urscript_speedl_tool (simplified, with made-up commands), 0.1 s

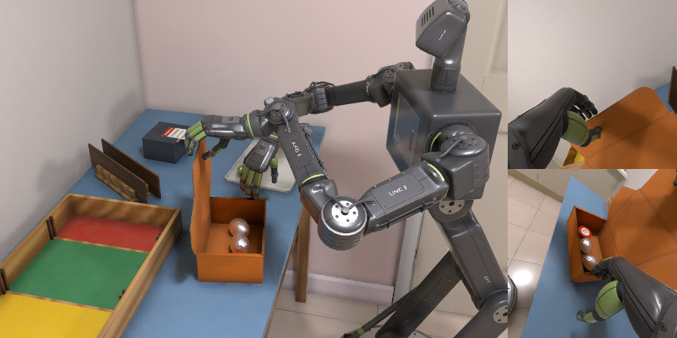R 25 890 1373, 4 100 6, -62 7 -78, 76, tips 15 1 125, 21 93 126, 4 92 125, -12 93 121, -28 94 107. L -136 674 1202, -57 82 3, 82 57 -4, 24, tips 15 -27 124, 21 -66 125, 4 -67 125, -12 -66 122, -27 -68 109. Base. Camera 996, 0 52 86, 100 1 0

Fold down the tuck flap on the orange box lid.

right: speedl(in_tool([0.000, 0.000, 0.000, 0.00, 0.00, 0.00]), a=5)
right: rq_move(49)
right: set_thumb([0.000, 0.000, 0.000])
right: set_index([0.000, 0.000, 0.000])
right: set_middle([0.000, 0.000, 0.000])
right: set_ring([0.000, 0.000, 0.000])
right: set_little([0.000, 0.000, 0.000])
left: speedl(in_tool([0.000, 0.000, 0.000, 0.00, 0.00, 0.00]), a=5)
left: rq_move(210)
left: set_thumb([0.000, -0.009, 0.000])
left: set_index([0.000, 0.014, 0.000])
left: set_middle([0.000, 0.010, 0.000])
left: set_ring([0.000, 0.013, 0.000])
left: set_little([0.000, 0.014, 0.000])
set_base([0.000, 0.000, 0.00])
